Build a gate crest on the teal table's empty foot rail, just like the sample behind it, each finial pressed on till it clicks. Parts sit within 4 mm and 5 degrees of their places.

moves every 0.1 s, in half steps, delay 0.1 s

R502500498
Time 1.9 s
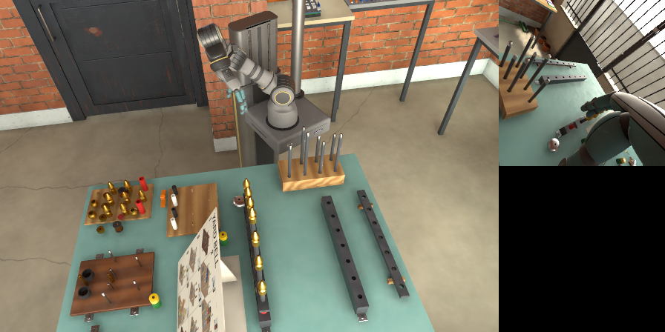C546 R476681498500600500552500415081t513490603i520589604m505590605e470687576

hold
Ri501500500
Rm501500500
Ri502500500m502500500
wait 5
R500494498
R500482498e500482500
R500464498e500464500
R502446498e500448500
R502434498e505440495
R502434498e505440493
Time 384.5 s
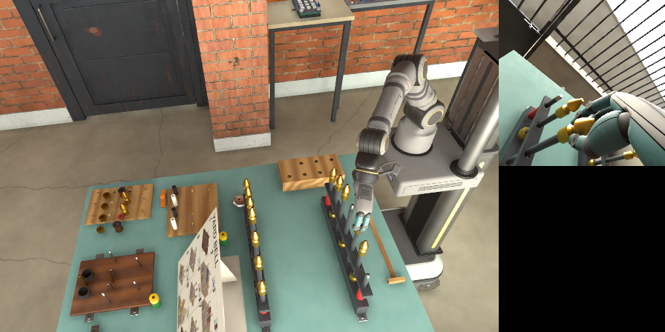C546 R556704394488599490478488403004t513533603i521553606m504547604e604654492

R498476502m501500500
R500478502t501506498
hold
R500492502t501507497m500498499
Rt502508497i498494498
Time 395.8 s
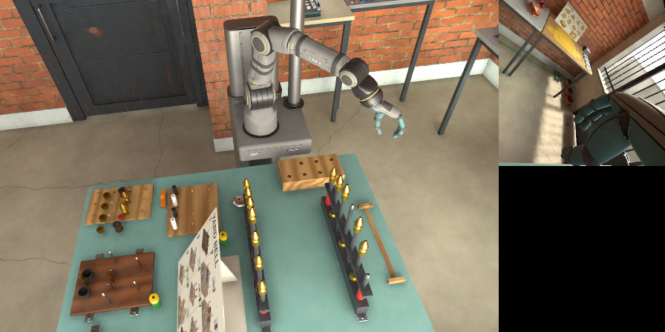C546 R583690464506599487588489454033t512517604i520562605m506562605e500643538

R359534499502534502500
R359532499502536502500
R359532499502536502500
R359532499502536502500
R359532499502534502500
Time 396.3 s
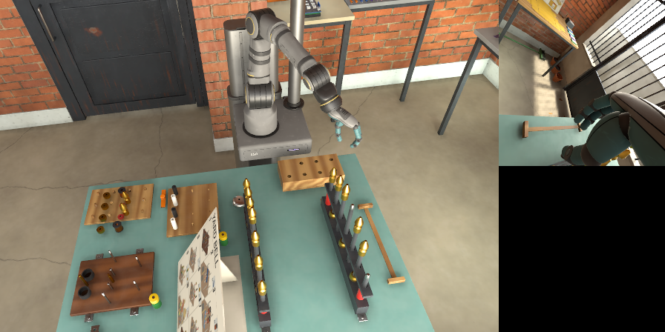C546 R554697464502599486573489433033t512517604i520562605m506562605e497643557

R361532499502534502500
R361532499502534502500
R361532499502536502500
R359534497500536502500
R359534497500536502500
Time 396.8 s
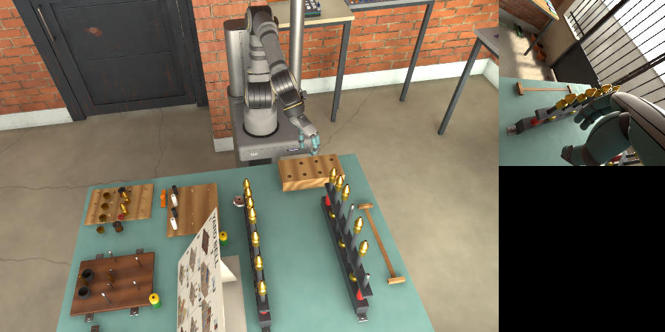C546 R525704464498599487554490417033t512517604i520562605m506562605e496646567

R359534497500534502500
R361532497502534502500
R361532497502536502500
R361532497502536502500
R359534499502536502500
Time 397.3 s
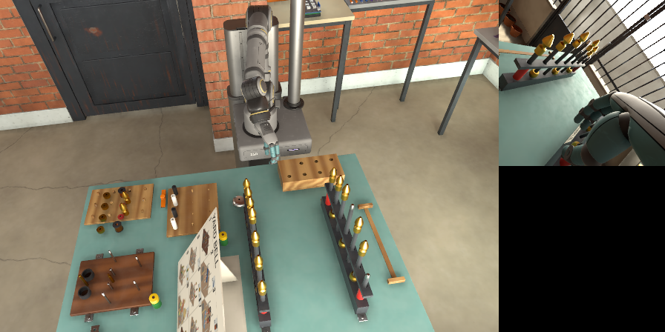C546 R496711464495599488532490406033t512517604i520562605m506562605e497646568

R359532497502534502500e501488466
R359532497500536502500e496486457
R359532497500536502500e491486448
R359534497500536502500
R361534497502536502500
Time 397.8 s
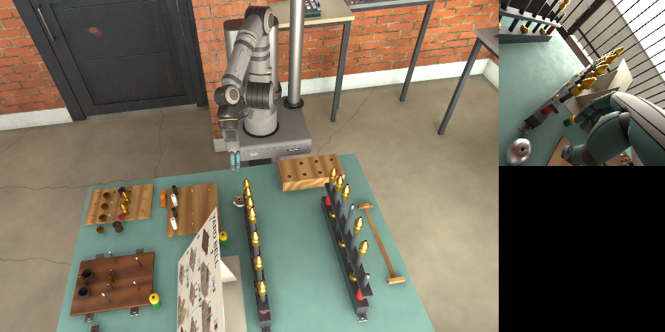C546 R466717464492599490507491401033t512517604i520562605m506562605e495644559

R359532497502536502500
R361532497502536502500
R359534497500534502500
R359534497500534502500
R359534497500536502500
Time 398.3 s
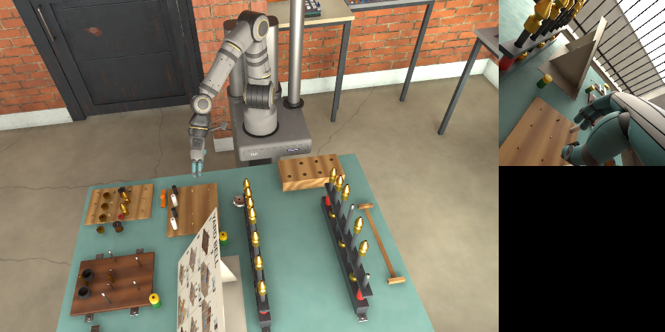C546 R437724464490599493482491402033t512517604i520562605m506562605e489643542

R359532497502536502500
R361532495502536502500
R361532495500534502500
R361534495500534502500
R361534495500536502500
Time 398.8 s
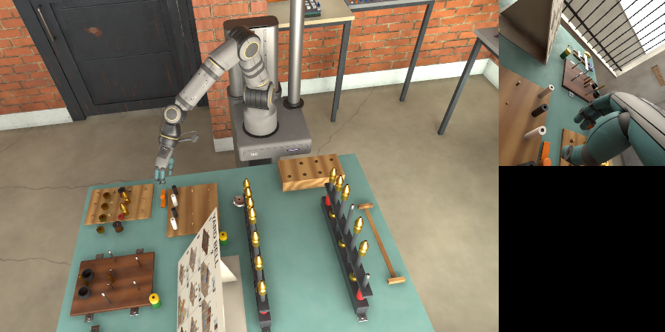C546 R408731464488599497458492410033t512517604i520562605m506562605e480648521

R361534495500536502500
R366532494500534502500
R374530493498532502500
R398524494498526502500
R428518494498518502500
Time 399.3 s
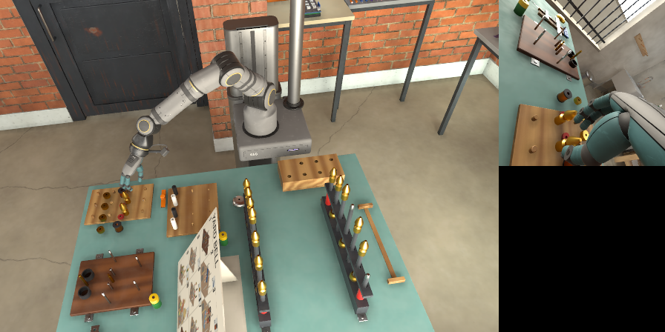C546 R380738464487599501437492423033t512517604i520562605m506562605e467662507

R462510495500510502500
hold
R497500495
hold
hold
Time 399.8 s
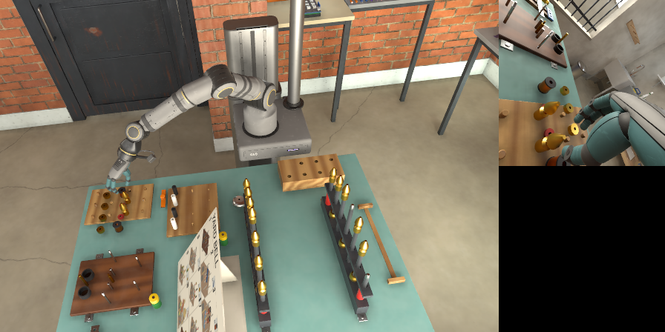C546 R372740463486599501432491427033t512517604i520562605m506562605e464666505

hold
hold
R504498499
R504500499
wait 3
R500510500
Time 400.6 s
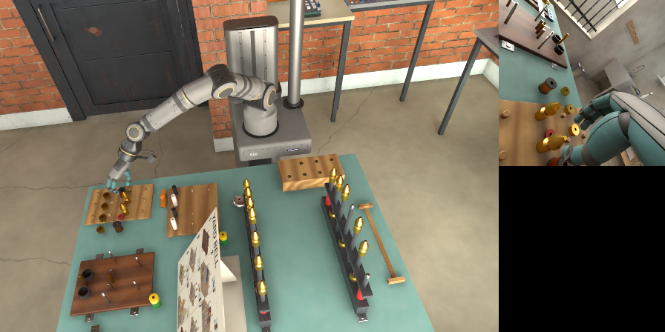C546 R373740463486599501432491427033t512517604i520562605m506562605e464665505

R500524500
R500548500
R500566500
R500566498
R500550498
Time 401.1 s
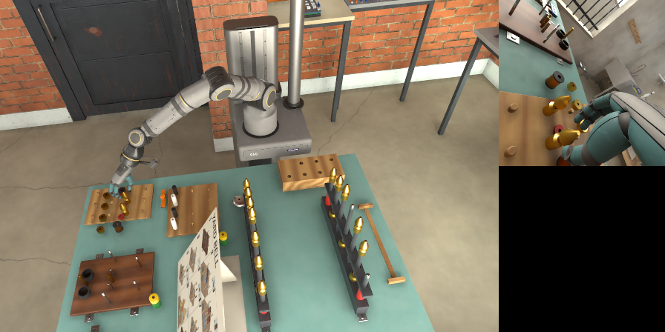C546 R373749463486599501432491427033t512517604i520562605m506562605e461668505

R500528498
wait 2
R500500500
hold
Rt500503500i500497500m500497500
Rt500509500i500492500m500491500
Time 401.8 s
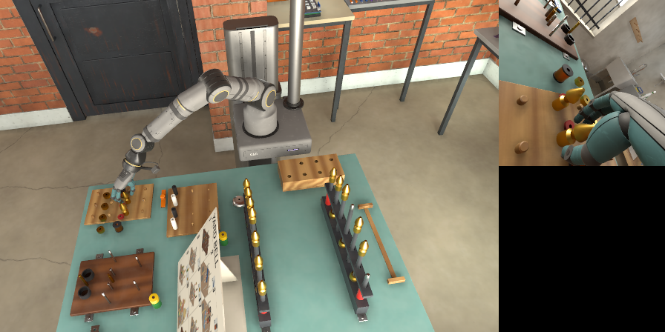C546 R373753463486599501432491427032t513517604i520562605m506562605e459669505

Rt500512500i500488500m500488500
Rt500504499i500498499m500498499
Rt501500500i500498500m500498500
Rt500503500i500496500m500497500
Rt500502500i500498500m500497500
Rt500501500i500498500m500498500
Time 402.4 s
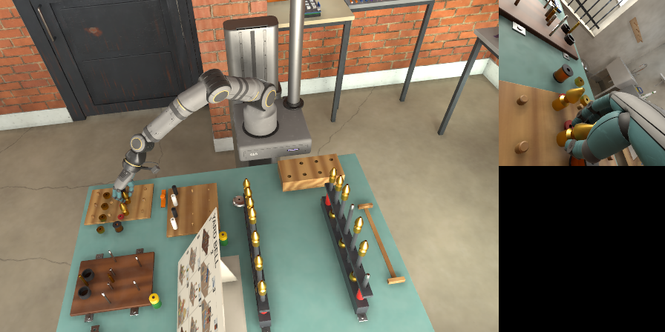C546 R373753463486599501432491427013t513526604i520552605m506552606e459669505

Rt500501500i500499500
Rt500505499i499497499m500497499
Rt501509498i499495499m500495498
Rt501510497i499495499m499494498
R500496500i499495499
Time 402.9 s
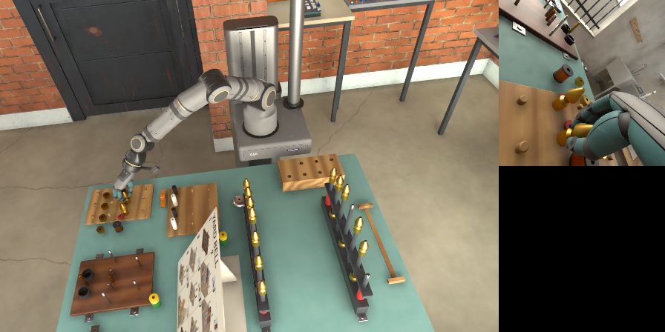C546 R373753463486599501432491427008t513529604i520550605m506550605e459669505

R500484500t500509497i499494498
R500466498m500495498
R506444497
R515428494498498500500
R532430490500494500500
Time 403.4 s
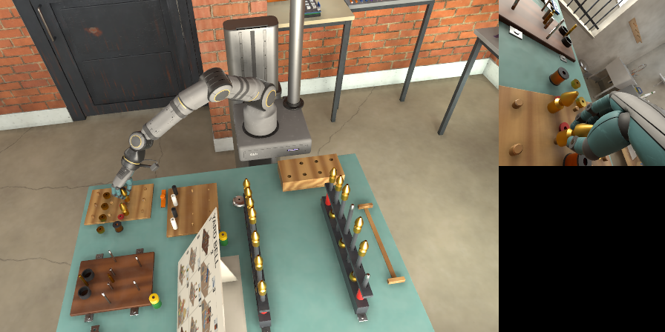C546 R373747463486599501432491427007t513529604i520549605m505549605e462666505

R551440485500490500500e545462510
R576448476500484500500e557454514
R595444471500482500500
R610440467500478500500
R618436464500478500500
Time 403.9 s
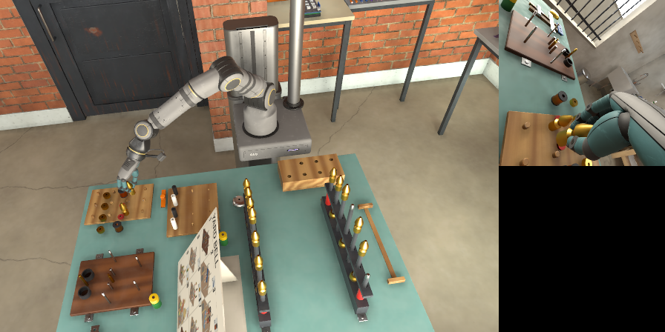C546 R386735459485599499439490421007t513529604i520549605m505549605e474656509

R622436464500476500500
R622434462500476500500
R622434462500476500500
R622434462500476500500
R622434462500476500500
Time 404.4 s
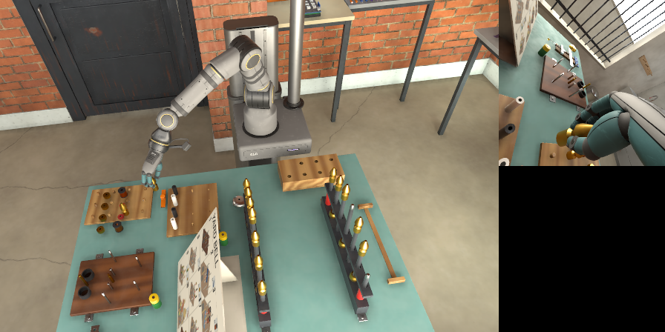C546 R411721451485599496454490412007t513529604i520549605m505549605e488647521

R622434462500476498500
R620434462500478498500
R620432462502478500500
R622434462502476500500
R622432462500476500500
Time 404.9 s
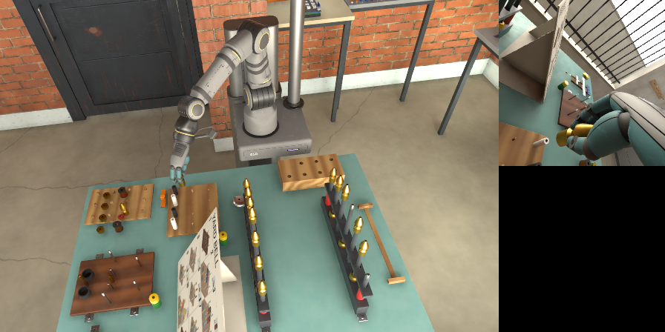C546 R437707443486599494469490406007t513529604i520549605m505549605e491643536

R622434462500476500500
R620432462500476500500
R620434462500476500500
R622434462500476500500
R622434462500476500500
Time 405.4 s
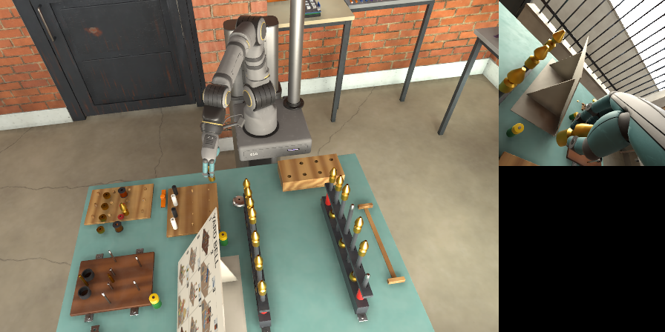C546 R462693436487599492486490402007t513529604i520549605m505549605e490642541

R622436462500476500500
R622438462500476500500
R623446460500476500500
R625460461500476500500
R625476461500476500500
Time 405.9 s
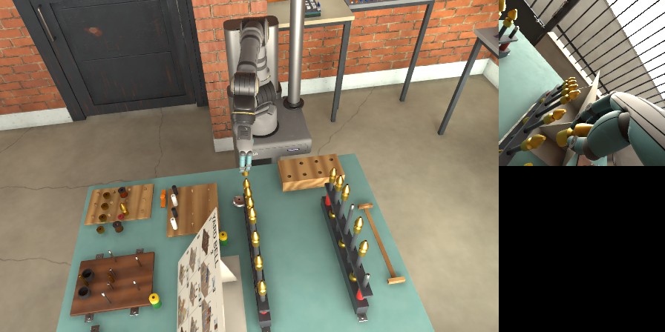C546 R488680428488599490503490401007t513529604i520549605m505549605e495643536

R629496459498474500500
R629512459498474500500
R631526458498474500500
R633530460500474500500e553522453
R633534460500474500500
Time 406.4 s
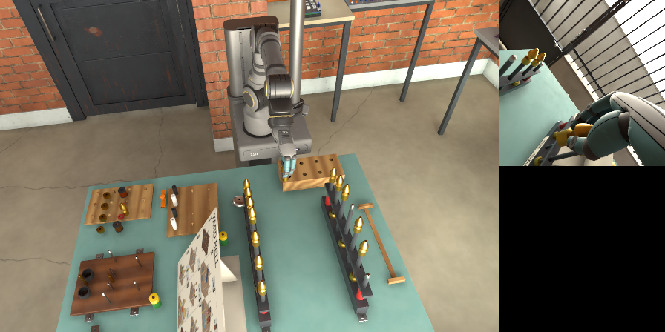C546 R515681419489599487521490403007t513529604i520549605m505549605e503645526

R633532460500474500500
R629532459500476500500
R623530460498476500500
R610528465498478498500
R593524470498482498500
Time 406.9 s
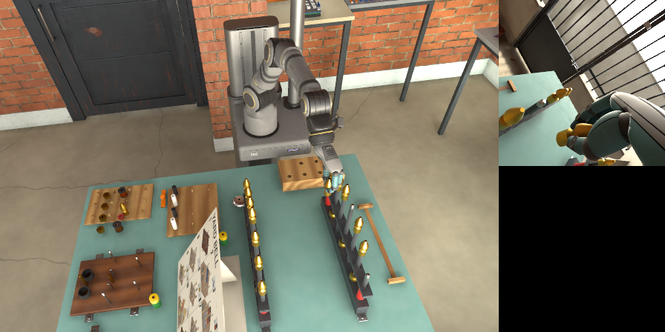C546 R543688411491599486538490408007t513529604i520549605m505549605e514653515

R566516479500486498500
R542510486
R521504493
R508502497500498500500
hold
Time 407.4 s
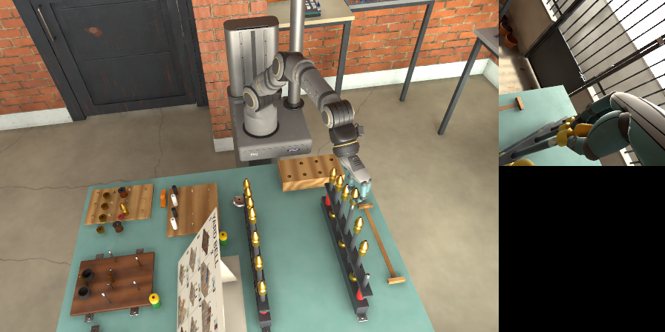C546 R555691407493599485545490411007t513529604i520549605m505549605e518658509

hold
hold
Rt499508498
hold
R496498501
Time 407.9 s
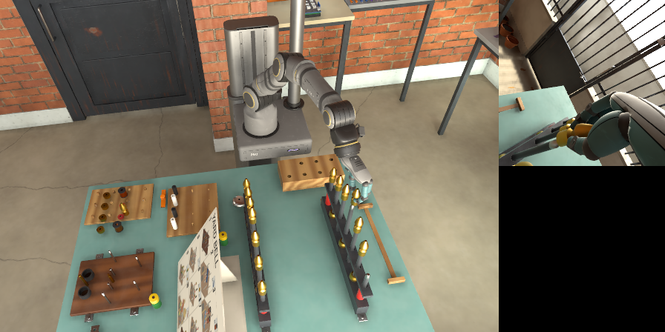C546 R555691407493599485545490411007t512529604i520549605m505549605e518658509

R494498501
Ri500496499
R496498499t500507498i500497499
Rt500506498m500496498
Rt500505498i499498499
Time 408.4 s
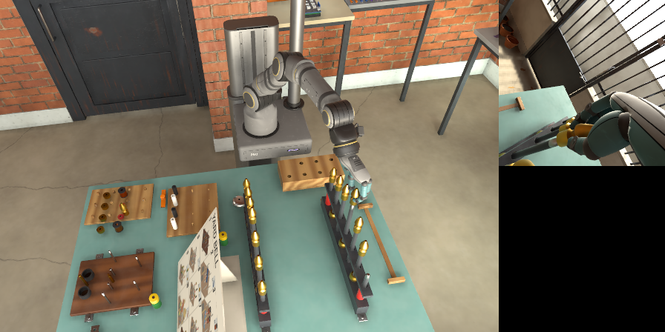C546 R555691407493599485545490411007t512529604i520549605m505549605e518658510

hold
R498502500498500500500t501506498i499497499
R498506502494500501500t501511496i499495498m500494497
R496512501t502517494i499492497m499491496
R496518501t502519493i498491497m499490495
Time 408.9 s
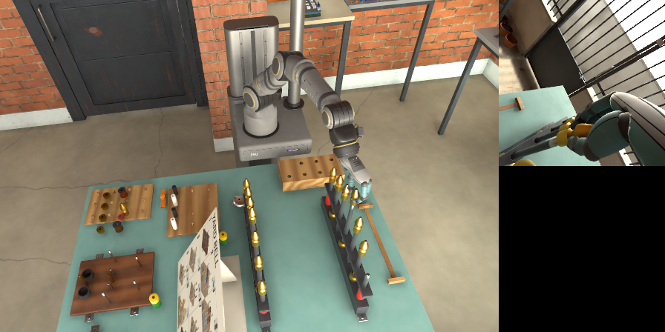C546 R555692408492598483546488412006t512530603i520548605m505549605e518657511

R496524499498500502500t502519493i498490497m499490495
R498532500t502517493i498490496
R500542500t502514495i498492497m500494497
R500558498502500500500t501511496i498493497m501495498
R501568496t502512496i498493498
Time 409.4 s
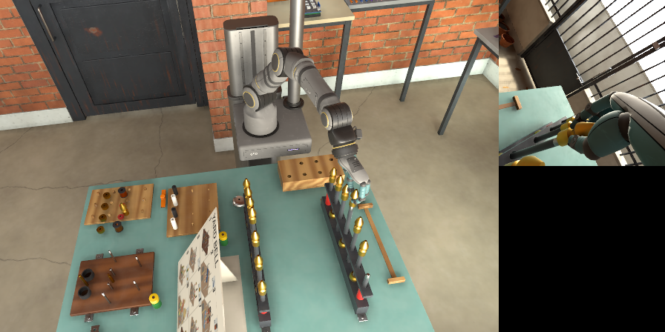C546 R555694408492598479546485412005t513530604i520549605m504548602e518656512

R499572494t502517494i498491497m501493499
R495560493t502522491i498490496m500495502
Rt501518493i499492497m500497503
R501504490500500500500t501512496i499495498m500500504
Rt501506499i499497500m500505506
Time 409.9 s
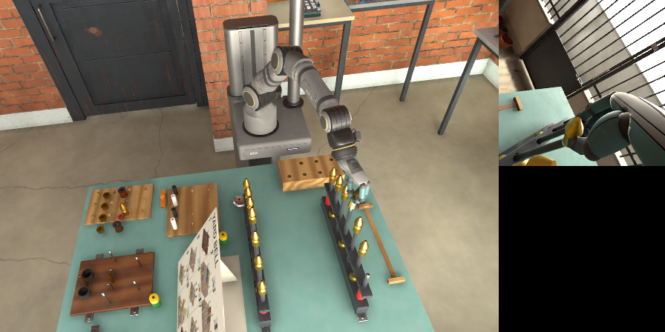C546 R555696408493597478546484413002t512530603i520549605m505541598e518656513

Rt501505499i499498500
Ri499496499
R498508498502500500500t500504499
R498506498
R498504498t500505499m501504503
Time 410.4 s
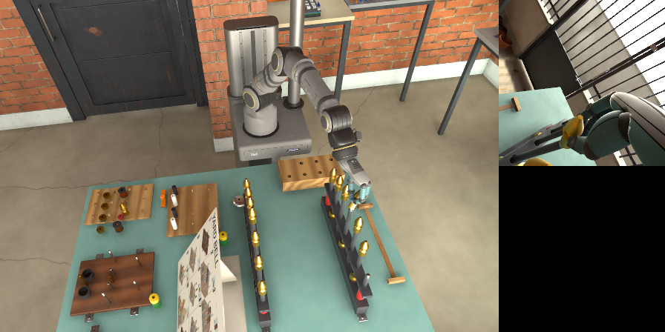C546 R555695408493597478546484413003t512530604i520550606m505541601e517655513

R498502498t501507498i499494498
R498502498t501508498i499493498m500502502
R498500498502500500500t501509497m500501501
R496500497504500501500t501510497i499492497m500500501
R494498497506502501500t501509497i499493497m500501501
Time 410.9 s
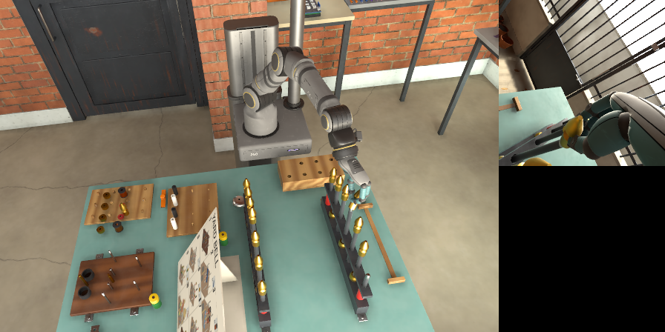C546 R555695408493598479546485412002t512531604i520550606m505541601e517656513

R494496497506502501500t501503499i499496498m500503502
Rt501501500i499497499
R496496497504500501500m500504502
Rt501501500
Rt501501500
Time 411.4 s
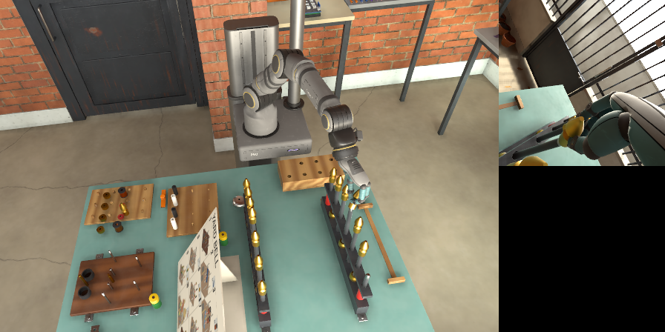C546 R554694407492598483545488412005t512530604i520550605m505544603e518657511

R498500500500500500500t501501500i500497500m501502502
Rt501501500i500498500
Rm500501501
R498500500500502498500m500502501
R496500499503504496500t500501500
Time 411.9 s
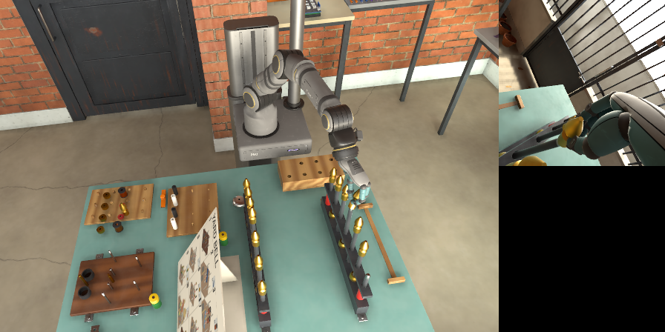C546 R554694407492598483545488412007t512529605i520550606m505546605e518657511

R496498497507510493500
R494498497512514489500
R495498495514520484500
R493500495517524480500
R493500495515526478500
